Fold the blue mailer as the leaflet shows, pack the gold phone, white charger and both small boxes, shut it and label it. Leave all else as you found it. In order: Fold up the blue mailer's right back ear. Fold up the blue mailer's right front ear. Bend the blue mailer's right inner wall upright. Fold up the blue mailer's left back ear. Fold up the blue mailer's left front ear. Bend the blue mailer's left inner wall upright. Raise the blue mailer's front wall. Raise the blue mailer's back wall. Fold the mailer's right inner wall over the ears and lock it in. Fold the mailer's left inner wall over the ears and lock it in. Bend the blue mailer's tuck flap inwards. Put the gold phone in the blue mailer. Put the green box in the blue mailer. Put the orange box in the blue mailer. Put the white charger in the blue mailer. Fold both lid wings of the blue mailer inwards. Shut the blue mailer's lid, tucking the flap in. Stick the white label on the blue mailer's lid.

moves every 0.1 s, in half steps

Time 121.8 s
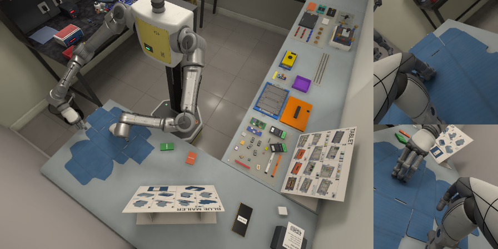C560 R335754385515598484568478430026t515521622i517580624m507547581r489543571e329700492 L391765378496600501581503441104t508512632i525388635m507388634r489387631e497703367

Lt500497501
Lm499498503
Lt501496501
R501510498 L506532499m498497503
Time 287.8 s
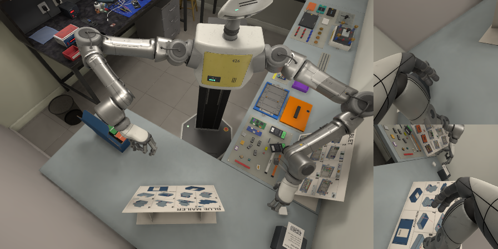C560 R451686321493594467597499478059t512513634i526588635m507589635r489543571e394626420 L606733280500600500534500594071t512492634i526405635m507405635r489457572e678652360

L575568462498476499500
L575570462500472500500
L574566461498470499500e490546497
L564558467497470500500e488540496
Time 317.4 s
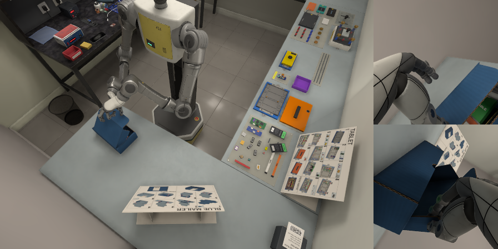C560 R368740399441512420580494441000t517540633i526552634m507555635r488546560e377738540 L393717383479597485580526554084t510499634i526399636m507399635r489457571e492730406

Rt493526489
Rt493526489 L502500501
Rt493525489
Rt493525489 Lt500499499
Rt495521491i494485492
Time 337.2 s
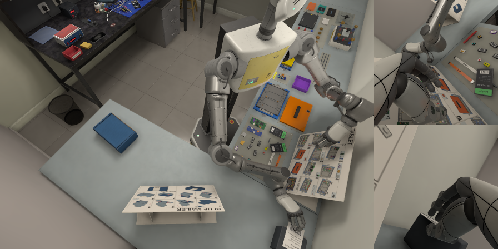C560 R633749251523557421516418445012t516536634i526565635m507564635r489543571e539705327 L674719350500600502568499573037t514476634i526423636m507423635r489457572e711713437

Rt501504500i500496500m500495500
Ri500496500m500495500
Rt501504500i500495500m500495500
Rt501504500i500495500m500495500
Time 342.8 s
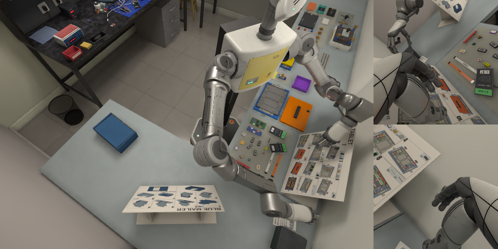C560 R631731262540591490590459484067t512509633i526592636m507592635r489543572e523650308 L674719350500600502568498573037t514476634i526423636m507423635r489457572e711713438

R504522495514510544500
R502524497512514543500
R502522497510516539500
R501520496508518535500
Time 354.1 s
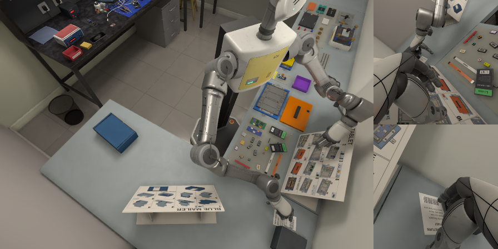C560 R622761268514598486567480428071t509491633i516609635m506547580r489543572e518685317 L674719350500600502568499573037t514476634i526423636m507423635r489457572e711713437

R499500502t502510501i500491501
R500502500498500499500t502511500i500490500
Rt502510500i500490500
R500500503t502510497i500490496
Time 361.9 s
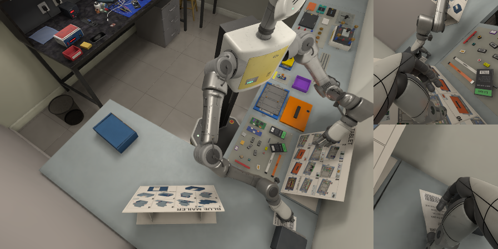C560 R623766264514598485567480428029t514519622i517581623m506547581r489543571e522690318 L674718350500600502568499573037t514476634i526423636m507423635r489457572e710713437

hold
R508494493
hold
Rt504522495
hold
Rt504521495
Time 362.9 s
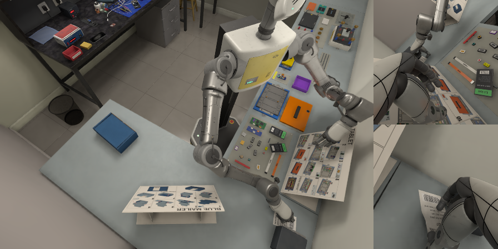C560 R623765264514598485567480428028t515520622i517581623m506547581r489543571e522689318 L674718350500600502568499573037t514476634i526423636m507423635r489457572e710713437

hold
R508492496
R508490496
R508490496t504520496
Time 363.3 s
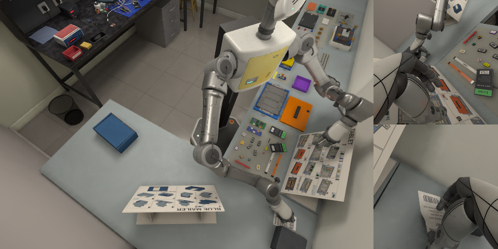C560 R623764264514598485567480428027t515520622i517581623m506547581r489543571e522689318 L674718350500600502568499573037t514476634i526423636m507423635r489457572e710713437

R508490496
Re511496496
hold
hold
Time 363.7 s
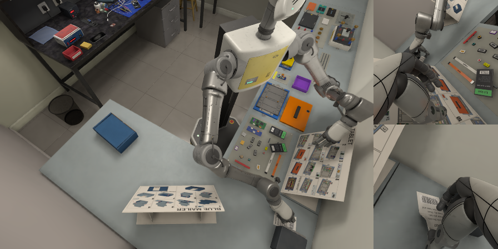C560 R623763264514598485567479428025t515522622i517581623m506547581r489543571e521687317 L674718350500600502568498573037t514476634i526423636m507423635r489457572e710713437

Rt503517496
hold
Rt503517497i504495503
hold
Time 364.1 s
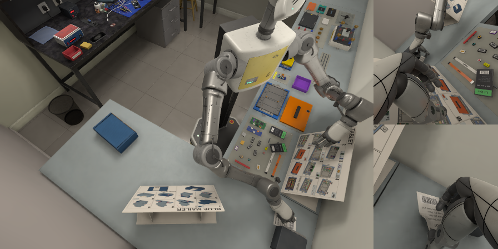C560 R623763264514598485567480428024t515522621i519578625m506547581r489543571e522687317 L674718350500600502568498573037t514476634i526423636m507423635r489457572e710713437

Ri503495502
Ri503494502
Ri503494502
Ri503494502
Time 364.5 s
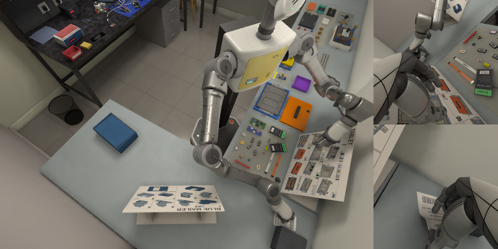C560 R623763264514598485567480428020t515522622i523571628m506547581r489543571e522687317 L674718350500600502568499573037t514476634i526423636m507423635r489457572e710713437

Ri502494501
Ri501494501
Ri500494501
Ri500494501
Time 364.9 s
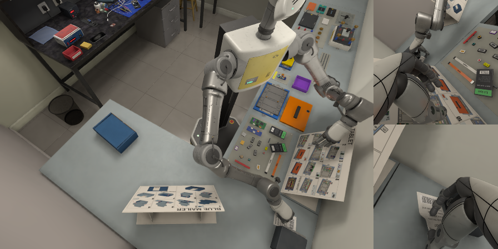C560 R623763264514598485567480428016t515523622i525564630m506547581r489543571e522687317 L674718350500600502568499573037t514476634i526423636m507423635r489457572e710713437

Ri499494500
Ri499494500
hold
R507498498498502499500i500498501
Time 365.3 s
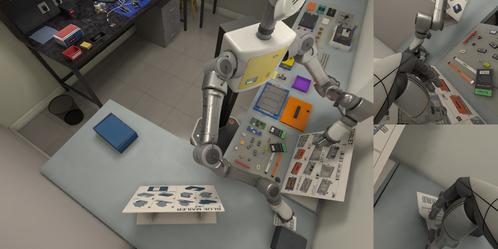C560 R623763264514598485567480428013t515523622i524557630m506547581r489543571e522687317 L674718350500600502568499573037t514476634i526423636m507423635r489457572e710713437

R507498495497506498500i500501502
R505498494494512495500
R504500495492514494500i500503502
R503500492492514494500i501503502
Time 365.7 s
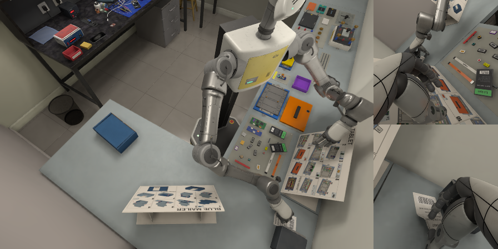C560 R622763263515597481561476424014t515523621i524560633m506547581r489543571e521690319 L674718350500600502568499573037t514476634i526423636m507423635r489457572e710713437

R503500492492516494500t503516497i501503502
R503498492491516493500i501503502
R504502495491516493500
R505502494492516494500i500502501
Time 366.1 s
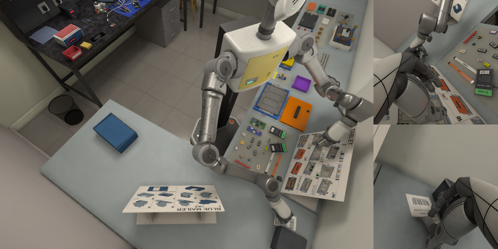C560 R622762262516595474551470420007t517532619i525563635m506547581r489543571e520696322 L674718350500600502568499573037t514476634i526423636m507423635r489457572e710713437

R501502498492516494500
R501500498491514495500
R500498500491514495500
R500496500492514497500e514516508
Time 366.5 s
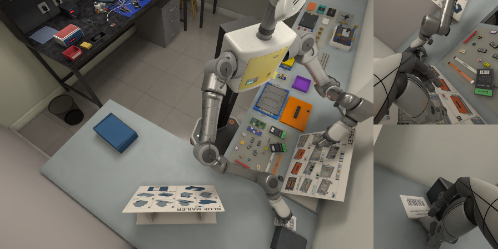C560 R622762261516593468542464417004t517535619i525565636m506547581r489543571e521700324 L674718350500600502568499573037t514476634i526423636m507423635r489457572e711713437

R500498500495510496500
Ri500499500
hold
Ri500498500
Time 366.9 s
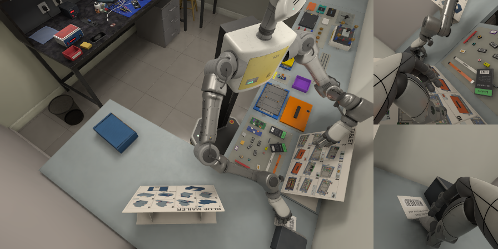C560 R621762260516593466539462416003t518536619i525564636m506547581r489543571e522702325 L674718350500600502568499573037t514476634i526423636m507423635r489457572e711713437

Rt499498502i497512501m500500499
R500500500500508500500t500505500i493514499m500500497r500500497
R500502500502514501500t500513497i494500496m501500496
R500506500502518501500t501516495i498488495r500500497
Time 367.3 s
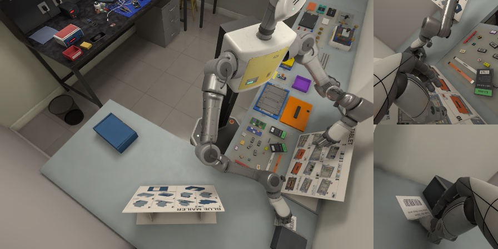C560 R622762260514593466534463413000t519544618i519571633m507547577r489543569e523703326 L674718350500600502568499573037t514476634i526423636m507423635r489457572e711713437

R498506499502520501500t500513496i500487493m500500497r500500497
R498506499502520501500t500508498i501493492m500500497r500500497
R498504499502518501500t497484506i497527500m500500504r500500504
R498504499502518501500i497525500
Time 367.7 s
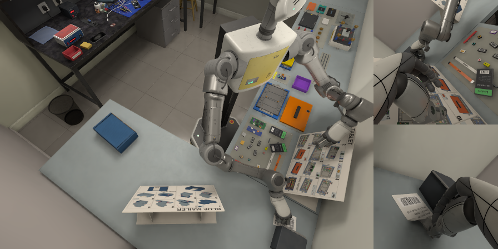C560 R621764260509593466522464409001t519545619i518576630m507547578r489543569e528705327 L674718350500600502568499573037t514476634i526423636m507423635r489457572e711713437

R497504500502520501500i498515496e530506503
R497504500502520501500i500497494
R495504496502518501500i500493496
Ri500493499
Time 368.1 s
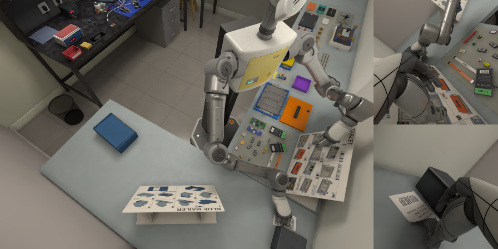C560 R622765260504594465511465407011t517535622i518577624m507547580r489543572e533707328 L675719350500600502568499573037t514476634i526423636m507423635r489457572e711713438

R494502495501506498500i500491500
R494500498i500495500
Ri500495500
Rt500505499i501494498m500500499r500500499
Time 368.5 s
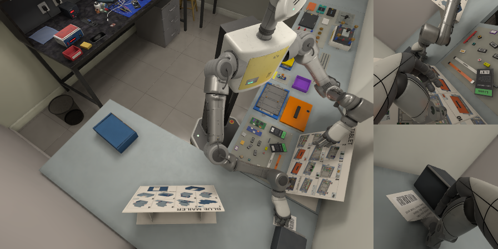C560 R621765259504594466509465407007t517535622i518569624m507547580r489543572e534707328 L674719350500600502568499573037t514476634i526423636m507423635r489457572e711713437

Rt501513496i502488494m500500497r500500497
Rt501515495i502487494m500500496r500500497
R499498502502500501500t500498501i500501502m500500502r500500501
R499500504504500501500t500498503i499506504
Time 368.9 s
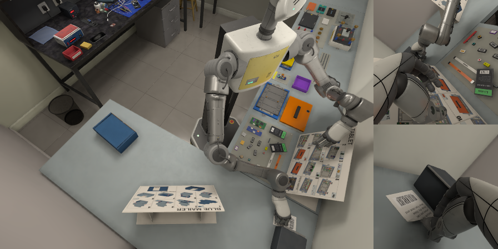C560 R621765259503594466509466406000t519543620i519562622m507547579r489543570e534707328 L674719350500600502568499573037t514476634i526423636m507423635r489457572e711713437

Rt500500502
R499500504503500500500t500502501
R499500504504500501500t501504500
Rt500504499i501494498m500500499
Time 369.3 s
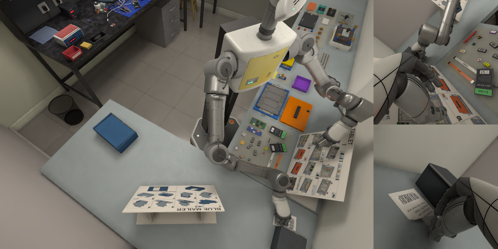C560 R621766260503595469509469406000t519544622i518567624m507547581r489544571e534707328 L674719350500600502568499573037t514476634i526423636m507423635r489457572e711713437

R499498504503500500500t500505498i501493497m500500497r500500498
R499500504503500500500t500504498i501491497m500500497r500500497
Rt500504498i501491497m500500497r500500497
Rt500503499m500500497r500500497
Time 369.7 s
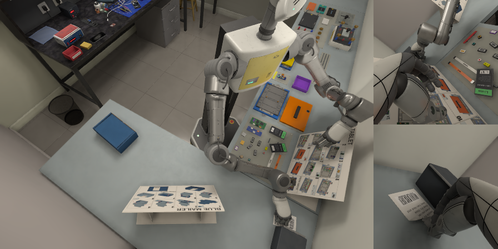C560 R621765260503595470509470405000t520549620i518565624m507547577r489544568e534707328 L674719350500600502568499573037t514476634i526423636m507423635r489457572e711713437

Rt500503499i502490496m500500497r500501497
Rt500503499i502489496m500500497
Rt500504498i502489495
Rt500504499i502488495r500500499
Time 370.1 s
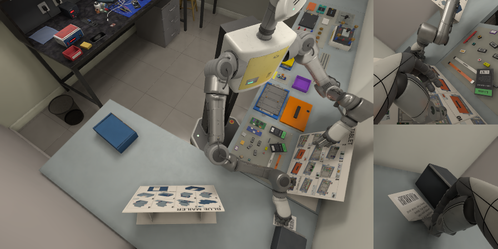C560 R621765260503595470509470405000t520552619i519565623m507547573r489545566e534707328 L674719350500600502568499573037t514476634i526423636m507423635r489457572e711713437

R499498502500500500500t500505498i503487494m500501499
Rt500505498i503486494m500501499r500501499
Rt500506497i502486494m500500498r500501499
Rt500508496i501486493r500501499
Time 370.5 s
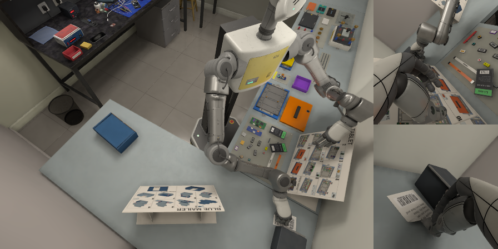C560 R621765260503595470509470405000t520551620i519562623m507548572r489545564e534706328 L674719350500600502568499573037t514476634i526423636m507423635r489457572e711713437

Rt500509496i502485493m500500499r500500499
Rm500501499r500500499
R499498502t502509495i503485492r500500499
Rt502510494m500500499r500500499
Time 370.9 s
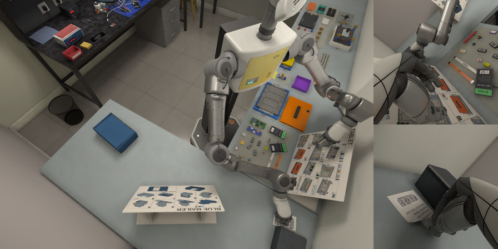C560 R621765259503595470509470405000t520551620i519562623m507548571r489545563e534706328 L674719350500600502568499573037t514476634i526423636m507423635r489457572e711713437

Ri503485491r500500499
Rt502511494i503485491m500500499r500501499
R499498502t502511493i503484490m500500499r500501499
Rt503512493i504484490m500501499r500501499
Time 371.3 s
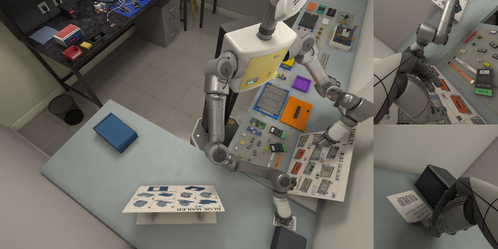C560 R621764259503595470509470405000t520550619i522561622m507548569r489546562e534706328 L674718350500600502568499573037t514476634i526423636m507423635r489457572e711713437

Rm500501499r500500499
Rt503512493i502485491m500500499r500500499
Rt502512493i503487492r500500499
Rt503511493i504487492
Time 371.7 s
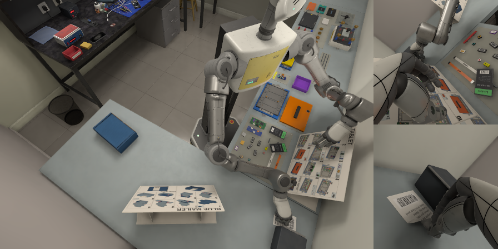C560 R621764259503595470509470405000t520550619i520561621m507548568r489546561e534706328 L674719350500600502568499573037t514476634i526423636m507423635r489457572e711713437

Rt501504496i502494495m500500502r500499502
Rt498488501i497502498m499499506r500498506
Rt496477504i491511501m499500506r500498507
Rt495475505i496516504m500499508r500499506
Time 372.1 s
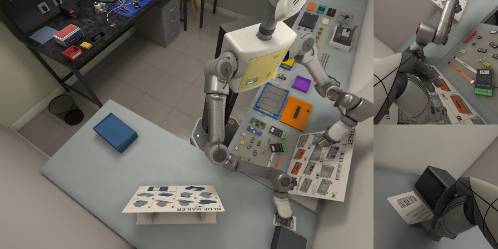C560 R622764259503595470509470405001t518541618i520569622m507548574r489544567e535706327 L674718350500600502568499573037t514476634i526423636m507423635r489457572e711713437

Rt496476505i497511503m500500506r500499505
Rt498490502i498504501m500499505r500499504
Rt500500501i499500500m500500502
Rt501504500i499499500
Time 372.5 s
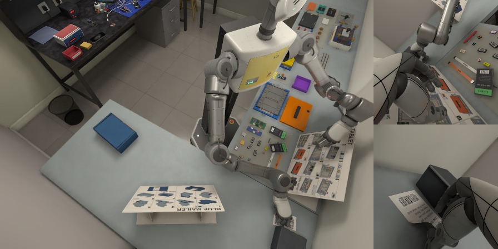C560 R622765260503595470510470405020t515525623i518574624m507547580r489543571e535706328 L675719350500600502568499573037t514476634i526423636m507423635r489457572e711713437

Ri499498500
Ri499498500
Ri499498500
R495502503501500498500t500504500i500496500
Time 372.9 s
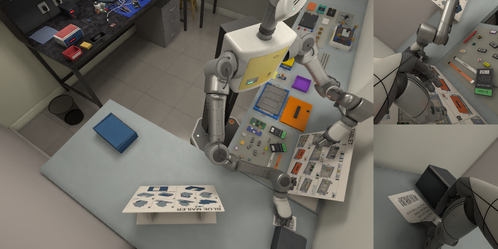C560 R621765260503595470510470405016t516527622i518571624m507547580r489543572e535706328 L675719350500600502568499573037t514476634i526423636m507423635r489457572e711713437

R493508509503500500500i501495500
R493510512506500499500t501504500
R497506510507500501500t501504500i500498500
R498502506510500500500t501504500
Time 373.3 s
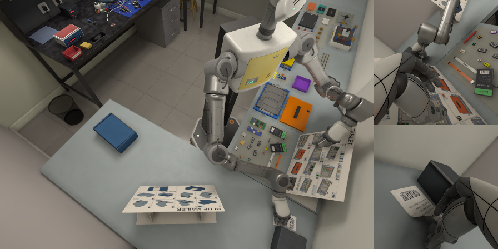C560 R620767261503597474510474404008t517532622i518567624m507547580r489543572e534707328 L674718350500600502568499573037t514476634i526423636m507423635r489457572e711713437

R499502504513498500500t500503499i500496498r500500499
R498502503514500501500t500501500i500499500r500501500
R499500502516500502500t500501500i500499500
R499498502516500502500t501506499i501495498m500500498r500500498
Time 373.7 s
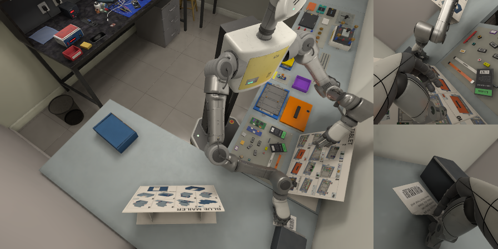C560 R621767262502599484510484402005t517535622i518566624m507547580r489544571e534706327 L674719350500600502568499573037t514476634i526423636m507423635r489457572e711713437

R498498499516500502500t500500501i500501500m499500500r500499500
R497498500510500500500t500500501m500500501
R499498502r500500501
hold
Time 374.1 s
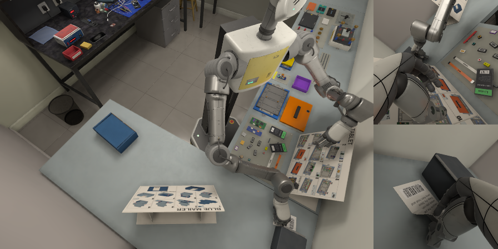C560 R620768262502599490510490401005t517536623i519566624m507547580r489543571e535704326 L674719350500600502568499573037t514476634i526423636m507423635r489457572e711713437

R499498502500500500500
Rt501502500i500499500
Rt501506500i500496500
R499498504
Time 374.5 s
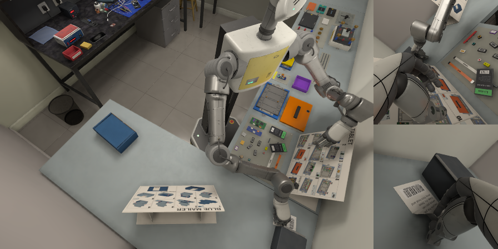C560 R620768262502600490510490401000t518539623i519564624m507547580r489543571e535704326 L674719350500600502568499573037t514476634i526423636m507423635r489457572e711713437

R498498506t501506500i500496500
R497498508t501506500i500496500
R498498506i501496500
R498498506i501495500
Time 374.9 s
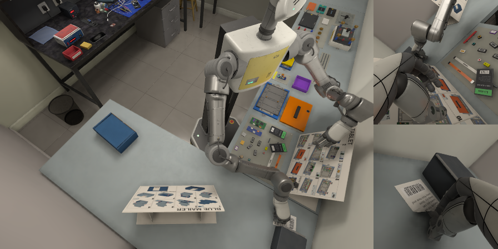C560 R620768263502600490510490401000t519545623i519561624m507547580r489543571e535705326 L674719350500600502568499573037t514476634i526423636m507423635r489457572e711713437

Rt501504498i501497498
Rt501512495i502489494m500500497r500500498
Rt502519490i503483489r500500497
Rt503521489i504480487m500500496r500500497
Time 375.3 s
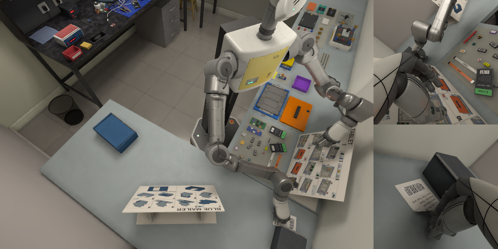C560 R620768263502600490510490401000t519546622i520560624m507547578r489543569e534705326 L674719350500600502568499573037t514476634i526423636m507423635r489457572e711713437

Rt503521489i504479487m500500497r500500497
Rt503521489m500500497r500500497
Rt502521489m500500497r500500497
Rt502521488m500500497r500501497
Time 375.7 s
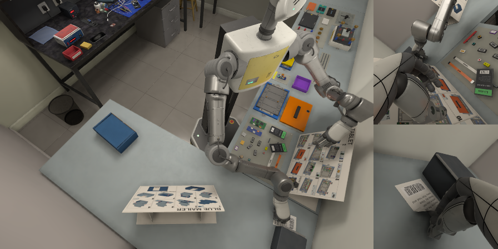C560 R620768263502600490510490401000t519547623i519560624m507547574r489544565e535705326 L674719350500600502568499573037t514476634i526423636m507423635r489457572e711713437

Rt502521488m500500497r500501497
R499494502499496502500t502521488m500500497r500501497
R500492500497494500500t502521488m500500497r500501497
R500490500497494500500t502521488m500501497
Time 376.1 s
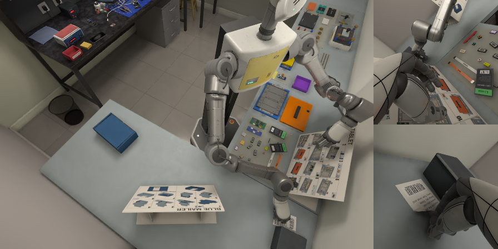C560 R620768263501599489512489401000t519546623i519560624m507547570r489545561e534705326 L674719350500600502568499573037t514476634i526423636m507423635r489457572e711713437

R500488500497494500500t502521488r500501499
R501488498497494500500t502521489r500501499
R501486498497494498500t502521488m500501499
R501486498497494498500t502522488
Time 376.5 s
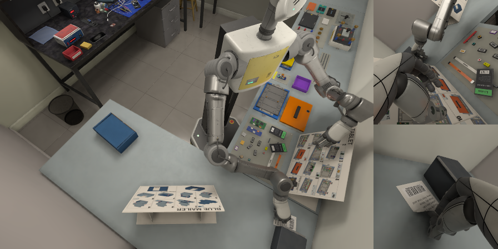C560 R621767263502599488515488402000t519546623i519559624m507549568r489546560e533704326 L674719350500600502568499573037t514476634i526423636m507423635r489457572e711713437

R501486498498494499500t503522488
R501484498497494500500t502522488
R501484498496494499500t503522488e499488492
Rt503522487
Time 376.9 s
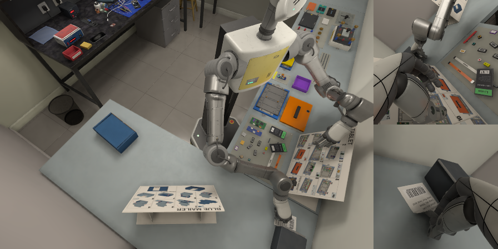C560 R621766263502599487518486403000t519546623i519559624m507549568r489546560e532703325 L675719350500600502568499573037t514476634i526423636m507423635r489457572e711713437

R500488497t503522487
Rt503522487
Rt502522487i504481487
Rt503522487
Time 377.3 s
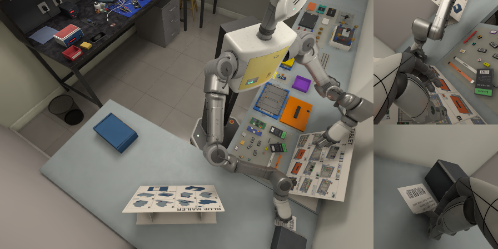C560 R621765263502599486519486403000t519546623i519559624m507549568r489546560e532703325 L674719350500600502568499573037t514476634i526423636m507423635r489457572e711713438

R498490499500498500500t503522488
R500488497500496500500t503522488
R500486497t503522487
R501486498498496499500t503522487
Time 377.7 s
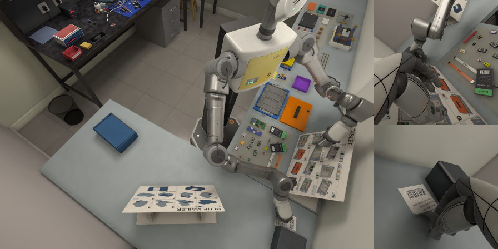C560 R621765263502599487520487403000t519546623i519559624m507549568r489546560e532702325 L675719350500600502568499573037t514476634i526423636m507423635r489457572e711713437

R501486498498496499500t503522487
R501486498500496497500t503522487
R501488498500496497500t503522487
R498488499t503522487
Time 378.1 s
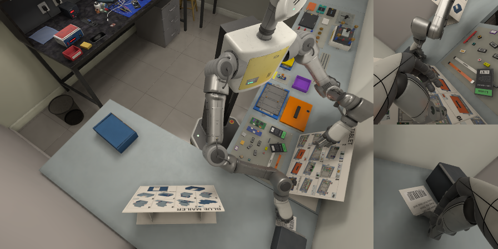C560 R622764263503599487522486403000t519546623i519559624m507549568r489546560e532702325 L674719350500600502568499573037t514476634i526423636m507423635r489457572e711713438

Rt503522488
Rt503522487
Rt503522487
R500488500498496499500t503522487
R501484498498492499500t503522487
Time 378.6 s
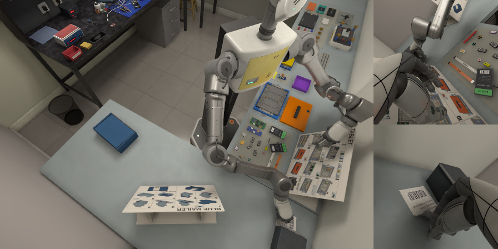C560 R622764263503599486524486404000t519546623i519559624m507549568r489546560e531702325 L675719350500600502568499573037t514476634i526423636m507423635r489457572e711713438

R502482497498490499500t503522487
R504480498498490499500t503522487
R501480498498490499500t503522487i504481488
R501480498497488498500t503522487
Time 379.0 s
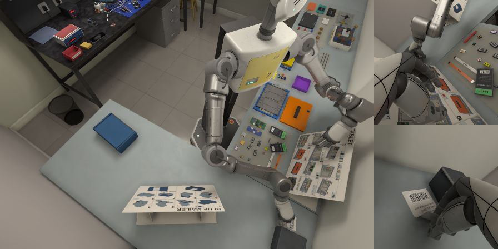C560 R623763263504599486530486406000t519546623i519558624m507549567r489546560e530701324 L675719350500600502568499573037t514476634i526423636m507423635r489457572e711713438

R502478497497488498500t503522487i504482488
R501476498497490498500t503523487
R502474497497490498500t503523487
R502474497497490498500t503522487i504482488
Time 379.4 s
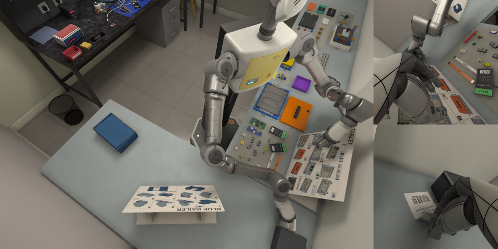C560 R624762262506599485536484408000t519545624i519558624m507549567r489546560e529700323 L675719350500600502568499573037t514476634i526423636m507423635r489457572e711713438

R504472498497488498500t503522486
R500476500497490500500t503522487
R498494499500492500500t503521489
Rt503521489
